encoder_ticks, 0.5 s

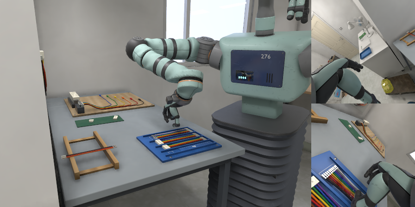R joints 94 52 -91 122 145 -134 -108, 367 -196 42, 0 0 -100, -36 -93 0, 25, tips 14 13 91, 13 65 92, 5 37 62. L joints 136 83 -77 121 135 -109 104, 427 179 386, 0 0 -100, -100 0 0, 81, tips 13 10 103, 18 -89 104, 3 -90 105. Torso joints 184. Base. Camera 980 292 330, -71 -65 -25, -68 74 0
3115,2644,1007,3441,3696,522,814,25,14,13,91,13,65,92,5,37,62,3598,2987,1170,3420,3584,806,3231,81,13,10,103,18,-89,104,3,-90,105,184,0,0,2048

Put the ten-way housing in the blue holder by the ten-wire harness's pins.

3080,2834,1061,3421,3723,699,916,25,14,13,91,13,65,92,5,37,62,3598,2987,1170,3420,3584,806,3231,81,13,10,103,18,-89,104,3,-90,105,184,0,0,2048
